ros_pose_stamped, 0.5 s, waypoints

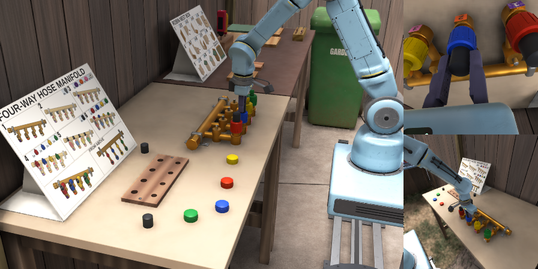R 492 -33 97, 2 -1 -100, 1 100 -1, 24. Camera 204 1311 662, 27 -86 -44, -95 -30 0
pose: {position: {x: 0.4921, y: -0.0332, z: 0.0971}, orientation: {x: 0.003, y: 1.000, z: -0.007, w: 0.009}}
gripper: {position: 0.0238}

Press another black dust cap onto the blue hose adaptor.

pose: {position: {x: 0.4920, y: -0.0327, z: 0.0963}, orientation: {x: 0.001, y: 1.000, z: -0.002, w: 0.004}}
gripper: {position: 0.0128}
